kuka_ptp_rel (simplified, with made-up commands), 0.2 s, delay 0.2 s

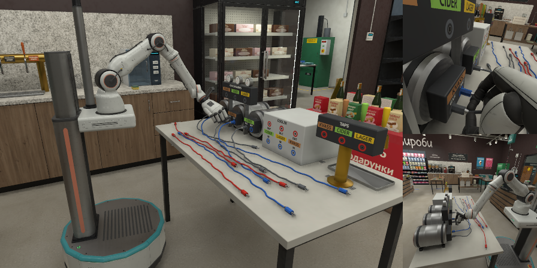R joints -16 50 94 114 -54 6, 770 29 858, 49 -1 -87, 15 -98 10, 0, tips 22 55 153, 27 76 156, 9 64 89, -14 61 80, -31 59 72. Torso joints 591. Base. Camera 119 -1594 1362, 27 91 -32, 96 -29 -1

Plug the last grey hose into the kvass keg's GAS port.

SET_thumb({thumb_x -2.1, thumb_y -13.0, thumb_z 8.6})
SET_index({index_x -2.3, index_y 13.9, index_z 8.9})
SET_middle({middle_x 0.0, middle_y -1.0, middle_z 5.2})
SET_ring({ring_x 0.2, ring_y -1.4, ring_z 2.3})
SET_little({little_x 0.9, little_y -2.5, little_z 3.0})
SET_base({forward -0.4, left 0.0, turn_left 0.00})
